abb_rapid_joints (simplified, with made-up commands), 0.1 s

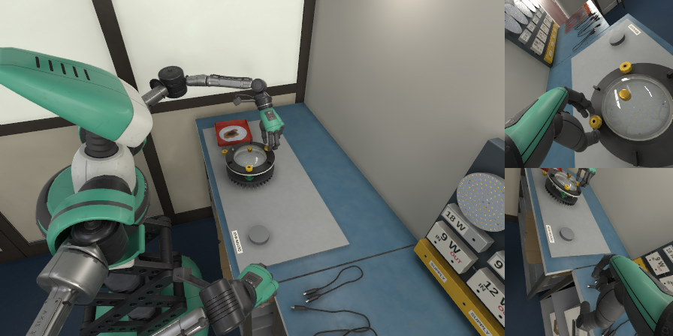R joints 100 116 -75 125 120 -68 -36, 362 -380 955, 1 0 -100, 71 70 1, 30, tips 16 16 107, 16 78 107, 6 43 74, -10 40 66, -21 39 60. L joints 113 50 -100 79 125 -67 -56, 592 198 913, 0 3 -100, -21 98 3, 30, tips 16 -25 124, 23 -70 125, 6 -70 125, -10 -41 58, -22 -41 52. Torso joints 168. Base. Camera 296 -664 1605, 19 72 -67, 96 -27 -1
T_ROB_R: MoveAbsJ [100.1,115.6,-74.9,125.5,119.7,-68.3,-36.2], v10, fine, tool0;
T_ROB_R: g_MoveTo 29.5;
T_ROB_R: Set_thumb [15.5,16.1,107.1];
T_ROB_R: Set_index [15.9,78.1,107.4];
T_ROB_R: Set_middle [6.3,43.2,73.7];
T_ROB_R: Set_ring [-9.8,40.4,66.0];
T_ROB_R: Set_little [-21.5,39.1,59.6];
T_ROB_L: MoveAbsJ [113.0,50.0,-99.6,78.5,125.4,-67.5,-56.1], v10, fine, tool0;
T_ROB_L: g_MoveTo 30.3;
T_ROB_L: Set_thumb [15.6,-24.8,124.3];
T_ROB_L: Set_index [23.5,-69.7,125.4];
T_ROB_L: Set_middle [5.6,-70.4,125.4];
T_ROB_L: Set_ring [-10.0,-41.4,57.7];
T_ROB_L: Set_little [-22.3,-41.1,52.0];
Set_torso [168.4];
Set_base [0.0,0.0,0.0];

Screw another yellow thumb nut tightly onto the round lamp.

T_ROB_R: MoveAbsJ [100.0,115.5,-75.1,125.4,119.4,-68.1,-36.3], v10, fine, tool0;
T_ROB_R: g_MoveTo 29.8;
T_ROB_R: Set_thumb [15.6,15.2,108.0];
T_ROB_R: Set_index [15.7,78.6,107.6];
T_ROB_R: Set_middle [6.3,43.2,73.8];
T_ROB_R: Set_little [-21.3,39.1,59.7];
T_ROB_L: MoveAbsJ [119.8,56.2,-107.7,92.2,112.9,-52.0,-23.5], v600, fine, tool0;
T_ROB_L: g_MoveTo 31.1;
T_ROB_L: Set_thumb [14.7,-23.7,124.3];
T_ROB_L: Set_index [23.5,-70.1,125.4];
T_ROB_L: Set_middle [5.6,-70.2,125.4];
T_ROB_L: Set_ring [-10.1,-40.9,61.8];
T_ROB_L: Set_little [-21.2,-39.9,56.7];
Set_torso [169.6];
Set_base [0.0,0.1,0.0];
